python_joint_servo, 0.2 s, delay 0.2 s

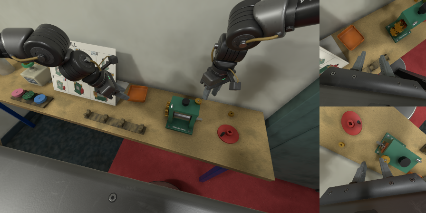R joints 119 9 -128 100 -54 23 -40, 527 -110 1056, 0 0 -100, -63 78 0, 38. L joints 101 60 -103 133 -56 -10 -69, 465 247 1046, 33 -39 -86, -76 -65 0, 41. Torso joints 798. Base. Head 12 54. Camera 122 15 1484, 57 12 -81, 21 -98 0
right.servo_j([2.078, 0.151, -2.226, 1.737, -0.935, 0.405, -0.702])
right.gripper.move(0.038)
left.servo_j([1.763, 1.046, -1.795, 2.321, -0.969, -0.173, -1.199])
left.gripper.move(0.041)
torso.move(0.798)
base.move(0.000, 0.000, 0.000)
head.move(0.215, 0.946)

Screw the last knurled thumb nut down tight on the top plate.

right.servo_j([2.060, 0.171, -2.217, 1.734, -0.952, 0.390, -1.386])
left.servo_j([1.761, 1.047, -1.796, 2.321, -0.967, -0.175, -1.200])
torso.move(0.799)
